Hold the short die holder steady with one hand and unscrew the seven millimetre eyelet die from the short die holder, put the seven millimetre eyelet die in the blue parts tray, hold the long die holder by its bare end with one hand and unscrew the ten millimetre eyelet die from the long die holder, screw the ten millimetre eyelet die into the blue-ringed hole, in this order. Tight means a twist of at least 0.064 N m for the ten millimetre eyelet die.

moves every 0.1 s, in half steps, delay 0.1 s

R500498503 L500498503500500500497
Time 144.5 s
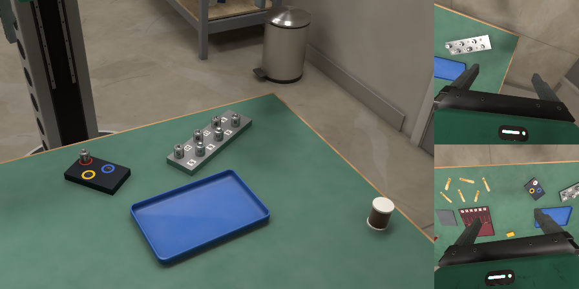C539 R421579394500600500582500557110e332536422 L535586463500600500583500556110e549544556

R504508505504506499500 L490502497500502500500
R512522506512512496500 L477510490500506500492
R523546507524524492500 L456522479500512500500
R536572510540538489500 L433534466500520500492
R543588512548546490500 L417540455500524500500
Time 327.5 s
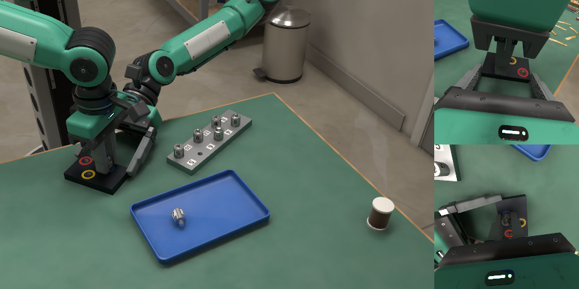C539 R457645412500600500444500417018e369556417 L454645413465543417408500539100e528614535

R498498501500612500500
R498498501500614500500e510492503
R498498501502614499500
R498498501502614499500e512490503
R498498501502614499500
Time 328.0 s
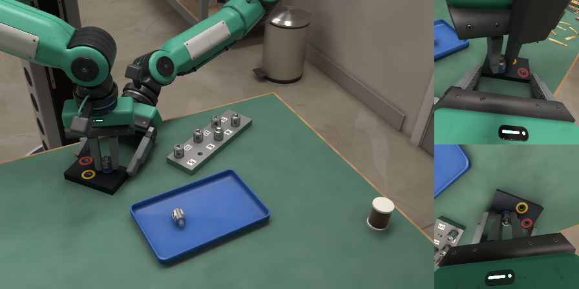C539 R457645412500600500400500506018e370553417 L454645413464543417408500539100e528614535

R498498501500614500500
R498498501500592500500
R498498501500550500500
R498498501500518500500
hold
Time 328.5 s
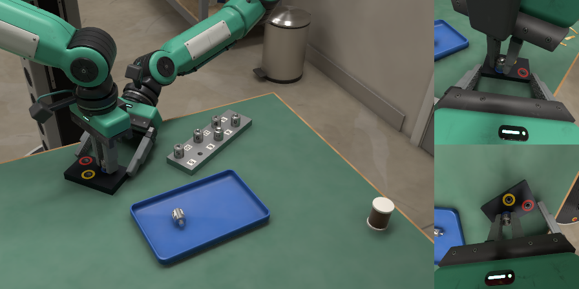C539 R457645412500600500429500571018e371551418 L454645413464543417408500540100e528614535

hold
R500498503500530500500
R500498503500560500500e511490504
R500498503500572500500
R498498501500566500500
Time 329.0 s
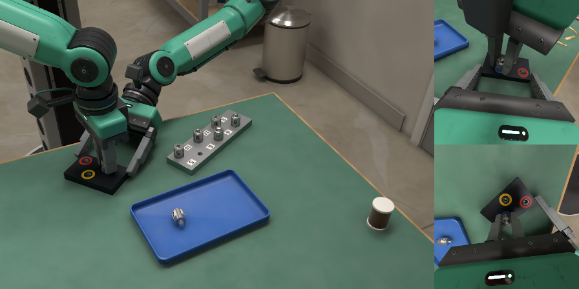C539 R457645412500600500452500588018e372549418 L454645413464543417408500540100e528614535

R498498501500542500500
R500498503500518500500
hold
hold
R500498503500500500515 L498498501500498500510
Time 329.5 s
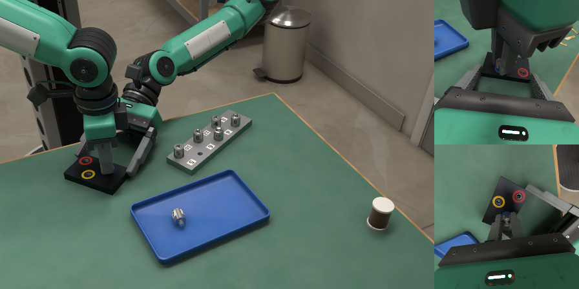C539 R457645412500600500476500597018e372549419 L454645413464543417408500540100e528614535

hold
hold
hold
L500498503
hold
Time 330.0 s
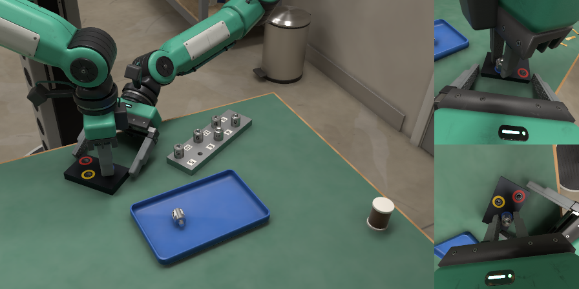C539 R457645412500600500476500597033e372549419 L454645413465543417408500539110e528614535

R500496503 L501496504
R500484503 L503484510
R500470503 L508470519
R498452501 L515454536
R496438501 L519440551e540466532
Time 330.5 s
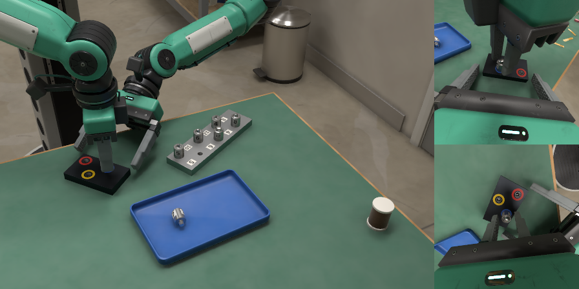C539 R457640412500600500476500597033e371546419 L456640417465543417408500539110e531612538

R487424503 L524432563e546456540
R476416506 L523434566e544460547
R471414505 L519448554e534468540
R470420503 L513468536e522478526
R476440501 L506484518e511488511
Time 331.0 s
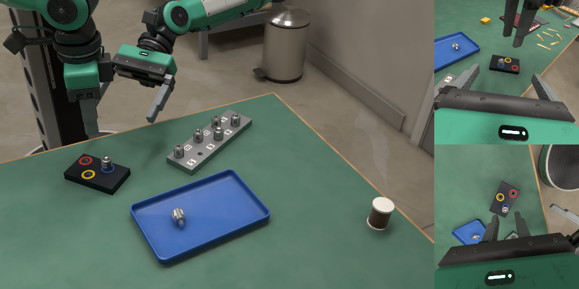C539 R451619413500600500476500597033e362535421 L461626431465543417408500539110e541604548

R484462502 Le504494502
R492482503 L498498501
hold
hold
hold
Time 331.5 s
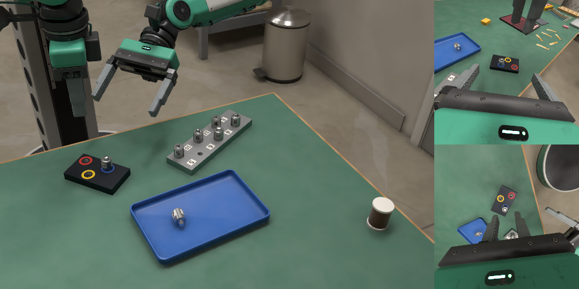C539 R449614413500600500476500597033e359533421 L462625431465543417408500539110e542603549

hold
hold
hold
hold
hold
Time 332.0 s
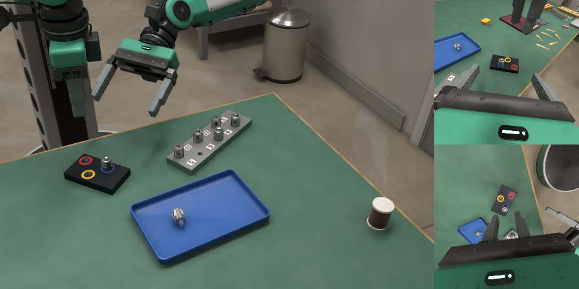C539 R449614413500600500476500597033e359533421 L462625432465543417408500539110e542603549

done
